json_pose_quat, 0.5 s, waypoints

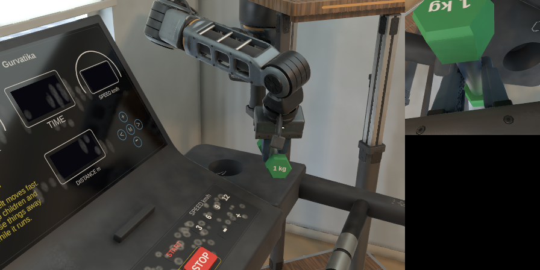R 484 430 1110, -11 -36 -92, 95 -31 0, 25. Camera 928 1270 1587, -29 -86 -42, -95 32 -2
{"arm": {"position": [0.484, 0.430, 1.110], "rotation": [0.116, 0.794, 0.576, -0.156], "gripper": 0.025}}

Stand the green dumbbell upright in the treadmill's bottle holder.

{"arm": {"position": [0.532, 0.396, 1.143], "rotation": [0.002, 0.654, 0.757, -0.005], "gripper": 0.000}}
